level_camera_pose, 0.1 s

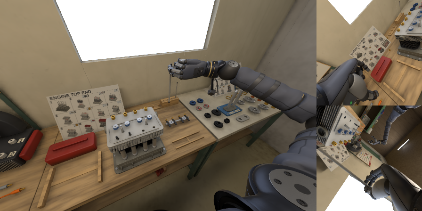R 61 166 471, -68 1 73, -73 0 -68, 3, tips 15 36 124, 24 54 125, 6 53 126, -10 43 56, -22 42 51. L -506 275 154, 0 100 -1, -3 -1 -100, 43, tips 15 -7 125, 15 -87 126, 6 -43 74, -10 -40 66, -21 -39 60. Base. Head -23 39. Camera 626, 0 63 78, 100 0 0
R515542368432501573427500432003t500500500i500500500m500500500r500500500l500500500 L373569289500600499497499400043t500500500i500500500m500500500r500500500l500500500 B500500500 E500500

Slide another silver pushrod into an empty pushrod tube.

R513538355423500564436499423000t501515495i499493497m500493497l501499501 L373569289500600499497499400042m500500499r500501499 E501500
